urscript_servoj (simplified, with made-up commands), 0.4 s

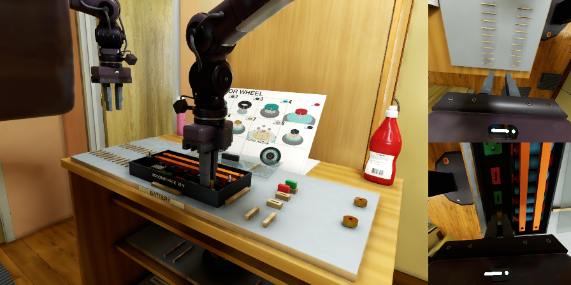R joints 102 28 -117 114 -66 1 83, 397 -92 56, 0 0 -100, 100 1 0, 10. L joints 125 59 -130 102 -78 15 39, 471 343 157, -1 0 -100, -100 -1 1, 23. Torso joints 803. Base. Camera -24 -410 280, 78 57 -26, 59 -80 3
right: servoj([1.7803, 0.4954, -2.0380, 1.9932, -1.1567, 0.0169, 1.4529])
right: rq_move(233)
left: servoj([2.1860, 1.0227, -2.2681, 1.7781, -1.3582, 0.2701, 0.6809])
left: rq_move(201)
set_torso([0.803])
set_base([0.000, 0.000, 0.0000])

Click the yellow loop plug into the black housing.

right: servoj([1.7690, 0.4913, -2.0443, 1.9822, -1.1488, 0.0075, 1.4457])
right: rq_move(255)
left: servoj([2.1841, 1.0196, -2.2681, 1.7739, -1.3575, 0.2718, 0.6796])
set_base([0.000, 0.000, -0.0002])
